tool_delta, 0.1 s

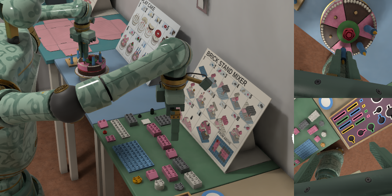R 74 742 1106, 0 100 0, 6 0 -100, 110. L -270 947 1948, 0 100 -1, 80 -1 -60, 10. Base. Camera 1081, 0 51 86, 100 -1 0

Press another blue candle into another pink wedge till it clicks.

R500500500 L500501506500500500490 B500500500
